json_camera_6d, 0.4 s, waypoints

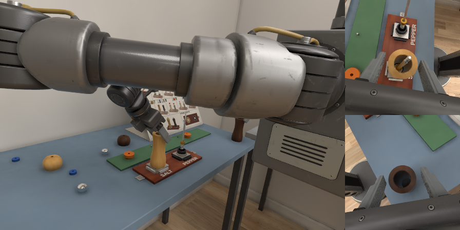R 333 13 1032, -64 76 -7, -44 -29 85, 66. L -42 66 692, 40 64 65, 69 26 -68, 63. Camera 392, 9 -96 -28
{"right": {"position": [0.333, 0.013, 1.032], "rotation": [-0.630, -0.577, -0.519, -0.438, -0.287, 0.852], "gripper": 0.066}, "left": {"position": [-0.042, 0.066, 0.692], "rotation": [0.606, -0.720, 0.337, 0.688, 0.262, -0.677], "gripper": 0.063}}

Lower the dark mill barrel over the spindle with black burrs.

{"right": {"position": [0.332, 0.021, 1.034], "rotation": [-0.629, -0.579, -0.519, -0.437, -0.289, 0.852], "gripper": 0.066}, "left": {"position": [-0.041, 0.066, 0.692], "rotation": [0.606, -0.720, 0.337, 0.688, 0.262, -0.677], "gripper": 0.063}}
